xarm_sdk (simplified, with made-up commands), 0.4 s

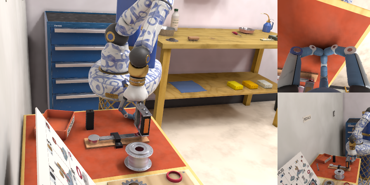R 382 175 3, 1 0 -100, -24 97 0, 3, tips 0 -10 131, 9 4 131, -8 5 131. Base. Camera 1398 366 555, -91 -16 -39, -21 97 9
arm.set_servo_cartesian([382.0, 175.0, 3.4, -179.7, 0.4, -165.9])
arm.set_gripper_position(20)
arm.move_thumb(0.0, -9.8, 130.8)
arm.move_index(9.1, 3.8, 130.8)
arm.move_middle(-7.9, 5.2, 130.8)
base.move(0.0, 0.0, 0.0)

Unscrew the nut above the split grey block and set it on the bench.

arm.set_servo_cartesian([381.9, 175.3, -7.6, -179.8, 0.4, -166.2])
arm.set_gripper_position(0)
arm.move_thumb(0.0, -9.5, 130.6)
arm.move_index(8.3, 3.3, 130.4)
arm.move_middle(-6.9, 4.9, 130.4)
base.move(-0.1, 0.0, 0.0)
